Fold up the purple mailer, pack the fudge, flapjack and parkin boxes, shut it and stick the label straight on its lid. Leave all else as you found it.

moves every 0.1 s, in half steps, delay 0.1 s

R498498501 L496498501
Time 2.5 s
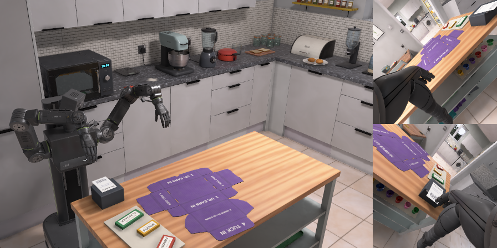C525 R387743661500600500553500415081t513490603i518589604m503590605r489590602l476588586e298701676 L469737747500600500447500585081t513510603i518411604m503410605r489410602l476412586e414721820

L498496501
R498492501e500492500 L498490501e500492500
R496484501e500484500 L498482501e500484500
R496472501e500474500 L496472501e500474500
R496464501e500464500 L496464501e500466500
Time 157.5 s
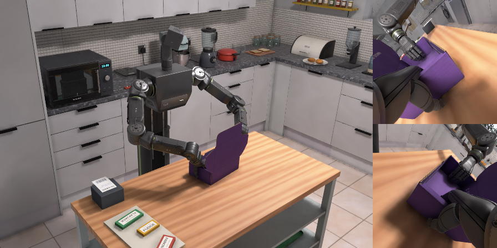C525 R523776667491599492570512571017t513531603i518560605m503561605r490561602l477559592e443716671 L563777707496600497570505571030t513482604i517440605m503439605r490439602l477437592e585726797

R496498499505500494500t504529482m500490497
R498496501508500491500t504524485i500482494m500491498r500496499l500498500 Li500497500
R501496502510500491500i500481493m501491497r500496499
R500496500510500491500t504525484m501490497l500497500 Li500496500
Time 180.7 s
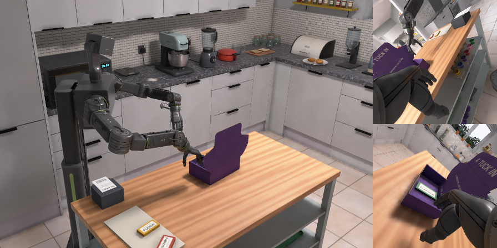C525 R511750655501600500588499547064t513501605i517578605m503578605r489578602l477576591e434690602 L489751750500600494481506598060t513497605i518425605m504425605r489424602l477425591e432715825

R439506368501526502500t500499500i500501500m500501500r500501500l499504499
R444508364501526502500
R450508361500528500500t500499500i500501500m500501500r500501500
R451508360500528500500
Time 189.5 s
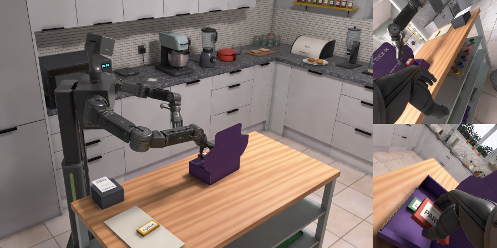C525 R535752678499600500577501564050t513508604i517570605m504570605r490570602l476568592e456698623 L490751750500600495481505598060t513497605i518425605m504425605r489424602l477425591e433715825

hold
R512498511
hold
hold
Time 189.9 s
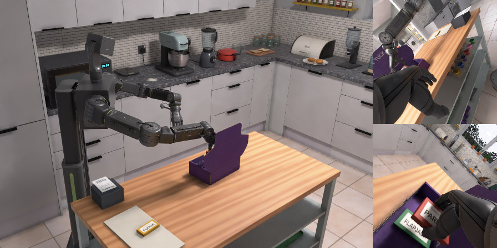C525 R545752686499600500572500569050t513508604i517570605m504570605r490570602l476568592e463700636 L490751751500600494481506598060t513497605i518425605m504425605r489424602l477425591e432715826

R499498498499500498500
R499518498
R499554498499498498500
R497582497500496500500
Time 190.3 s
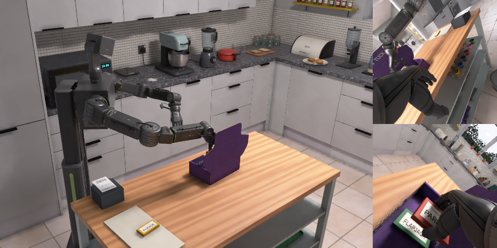C525 R545753686500600500572500569050t513508604i517570605m504570605r490570602l476568592e463700637 L490751751500600494481505598060t513497605i518425605m504425605r489424602l477425591e432715825

R495594497500494500500
R497586497
R495572497
R497550497t500507500i500497500m500498500r500499500
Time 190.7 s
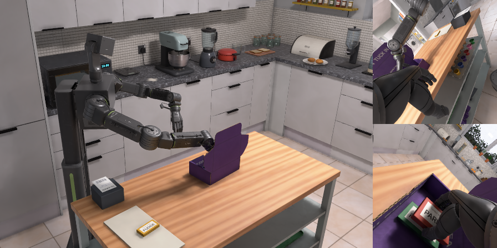C525 R545766686500600500570500571050t513508604i517570605m504570605r490570602l476568592e462707641 L490751750500600494481505598060t513497605i518425605m504425605r489424602l477425591e432715825

R496528499t499500500i500499500m500499500r500499500
Rt500499500i500501500m500501500r500501500l500501500
R496502501t500499500i500502500m500502500r500502500l500502500
Rt500499500i500503500m500503500r500503500l500503500
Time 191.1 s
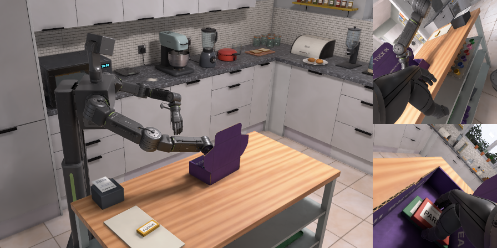C525 R545773686500600500570500571053t513505604i518571605m504571605r489570602l476569592e462711644 L490751751500600494481505598060t513497605i518425605m504425605r489424602l477425591e432715825

Rt500498500i500503500m500503500r500503500l500503500
Rt500496500i500505500m500505500r500506500l501506500
hold
Rt500498500
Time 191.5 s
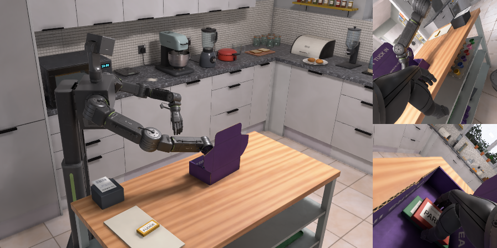C525 R545773686500600500570500571059t513503605i518575605m504574605r489574602l477573592e462711644 L490751751500600494481505598060t513497605i518425605m504425605r489424602l477425591e432715825

Rl500503499
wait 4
R497498497
hold
hold
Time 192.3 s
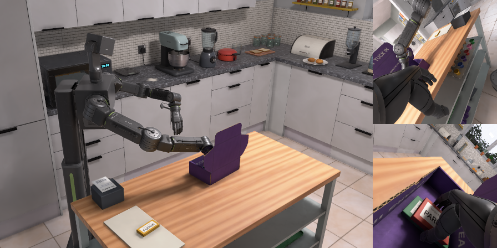C525 R545773686500600500570500571063t513501605i518577605m504577605r489577602l477578590e462711644 L490751751500600494481506598060t513497605i518425605m504425605r489424602l477425591e432715825

hold
R496472499
R496442499e504468478
R491408498
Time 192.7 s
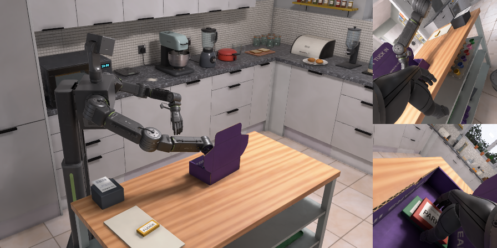C525 R545771685500600500570500571063t513501605i518577605m504577605r489577602l477578590e462710644 L490751751500600494481506598060t513497605i518425605m504425605r489424602l477425591e432715825

R484394494500502500500
R466402477500510500500
R443422457501520502500m500501500
R419450433501530502500
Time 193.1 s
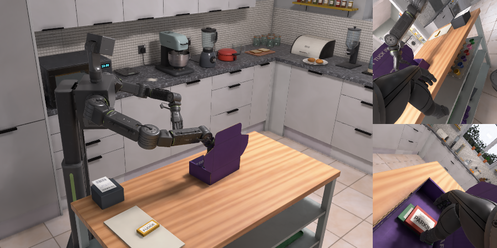C525 R541755683500600500573500568063t513501605i518577605m504577605r489578602l477579590e460701631 L490751751500600494481506598060t513497605i518425605m504425605r489424602l477425591e432715825

R400472417501536502500
R389486408500540500500
R386492405501542502500i500501500
R387492402501544502500e398476405
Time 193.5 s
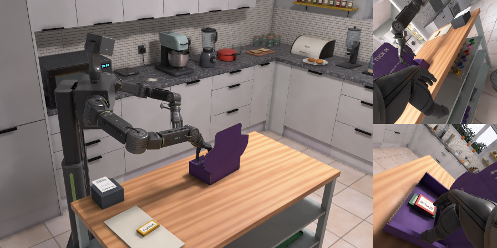C525 R527751671501600499585500553063t513501605i518577605m504577605r489578602l477579590e450698616 L489751750500600494481506598060t513497605i518425605m504425605r489424602l477425591e432715825

R390494399501544502500e395470415
R401498392501544502500
R413500384501544502500t500499500r500501500l500501500
R426504374501544502500
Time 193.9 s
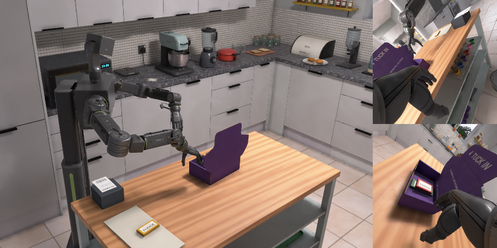C525 R511750654501600500595499531064t513501605i518578605m504577605r489578602l477579590e433693601 L489751750500600494481506598060t513497605i518425605m504425605r489424602l477425591e433715825

R435508367501542502500
R439510366500542500500
R437510367498542501500m500501500
R434508370498544501500
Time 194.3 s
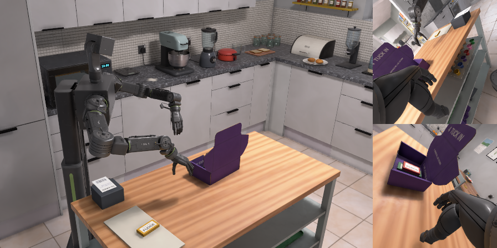C525 R500751633500600501600500508065t513500604i518578605m504578605r489578602l477578590e416689593 L490751750500600494481505598060t513497605i518425605m504425605r489424602l477425591e433715825

R432506370498544501500
R432506370500544500500
R432508370500542500500i500501500
R432508370500542500500
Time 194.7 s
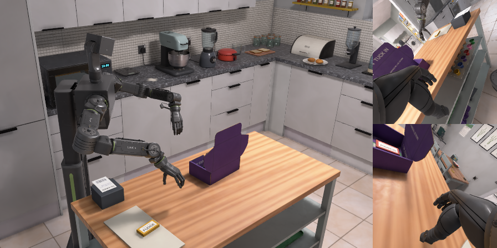C525 R490753612500600500599500483065t513500604i518578605m504578605r489578602l477578590e401684590 L489751750500600494481505598060t513497605i518425605m504425605r489424602l477425591e433715825

R432508370498542501500
R430506371498544501500
R430506371498544501500r500501500l500502499e447482504
R430506371500544500500
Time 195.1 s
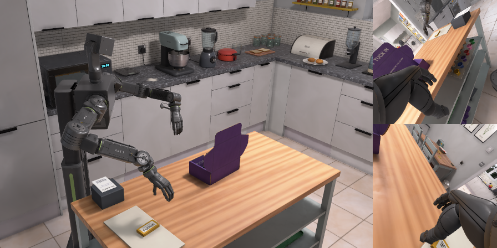C525 R479754590500600500592500460066t513500604i518578606m504578605r489578602l477578590e391678590 L490751750500600494481505598060t513497605i518425605m504425605r489424602l477425591e433715825

R433510374500544500500
R442530390500542500500
R454548416499540502500
R470542449498530501500
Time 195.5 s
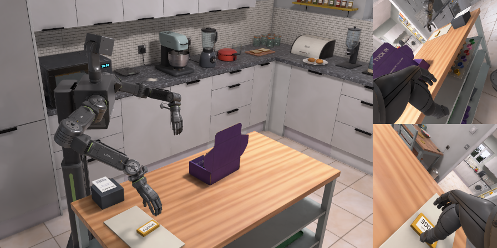C525 R468759569500600501578500437066t513500604i518578606m504578605r489579602l478578590e385677590 L489751750500600494481505598060t513497605i518425605m504425605r489424602l477425591e433715825

R484526476
hold
hold
hold
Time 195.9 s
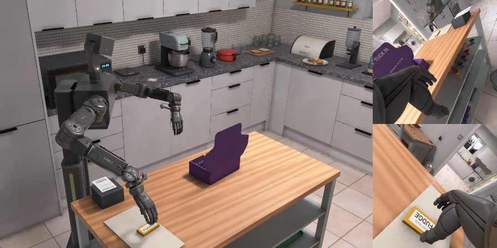C525 R466762566500600500573500431066t513500604i518578606m504578605r489579602l478578590e386678590 L490751750500600495481505598060t513497605i518425605m504425605r489424602l477425591e433715825

hold
hold
hold
R501498504
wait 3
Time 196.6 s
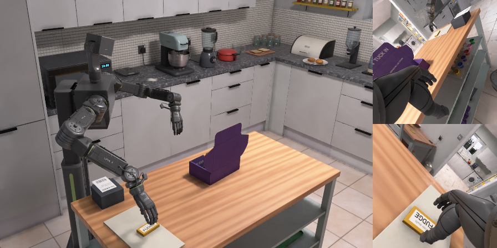C525 R466762566500600500573500432066t513500604i518578606m504578605r489579602l478578590e386678590 L490751750500600495481505598060t513497605i518425605m504425605r489424602l477425591e433715825

hold
R497528503t500502500r500498500l499500500
R497558503t500507501i500497501m500498500r500496500l499498501
R499576502t500503500i500496500m500496500
R499574502t500503500i500499500m500499500
